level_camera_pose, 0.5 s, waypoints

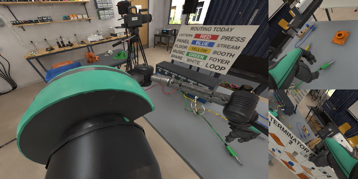R 624 108 -200, -6 100 -2, 41 4 91, 0, tips 16 40 125, 22 53 126, 5 51 123, -12 48 122, -27 49 108. L 361 408 150, -5 100 -4, -99 -5 -15, 30, tips 15 -24 124, 23 -69 125, 6 -69 125, -10 -40 66, -22 -39 59. Base. Head 69 37. Camera 480, -6 63 77, 100 9 0
R656527200494600498541504591000t500500500i500500500m500500500r500500500l500500500 L590602288495600496401495485030t500500500i500500500m500500500r500500500l500500500 B500500500 E500500

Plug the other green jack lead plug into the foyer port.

Rt500533483i497477488m500492495r501496498 L591604287500600496401500486030t500501500i501499501m500500501
